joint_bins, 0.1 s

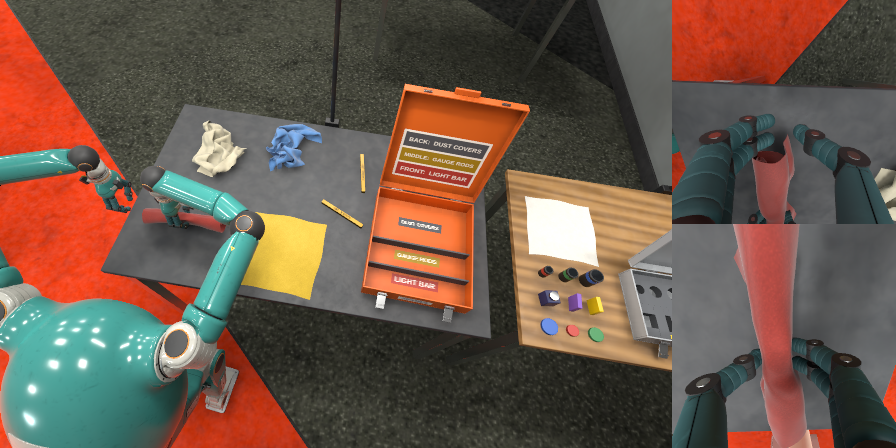R joints 127 44 -74 95 101 -94 -103, 492 -5 70, -1 0 -100, -100 -5 1, 26, tips 0 -29 145, 12 14 148, -12 15 147. L joints 147 75 -105 107 -66 81 58, 501 194 93, 0 -1 -100, 100 2 0, 20, tips 0 19 146, 12 -18 146, -12 -18 147. Torso joints 317. Base. Camera 38 -569 1124, 46 5 -89, 19 -98 5

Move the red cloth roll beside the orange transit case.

130 128 129 126 129 126 127 24 128 128 128 128 128 128 128 128 128 128 128 128 128 128 128 128 40 128 128 128 128 128 128 128 128 128 128 128 128 128
